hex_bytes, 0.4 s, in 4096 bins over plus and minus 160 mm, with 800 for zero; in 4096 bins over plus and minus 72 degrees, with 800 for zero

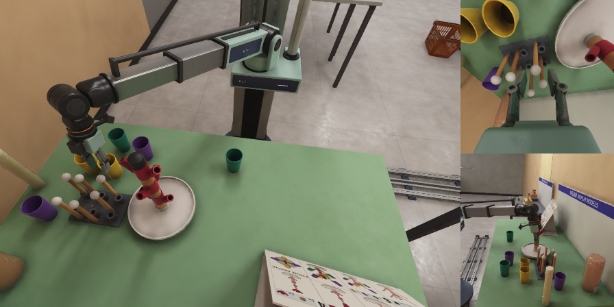R -398 612 378, -6 98 -20, 95 -1 -31, 40. Base. Camera 815, 2 82 58, 100 -2 0

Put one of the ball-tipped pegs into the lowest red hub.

7FD7FB8B98077FE80795C800800800
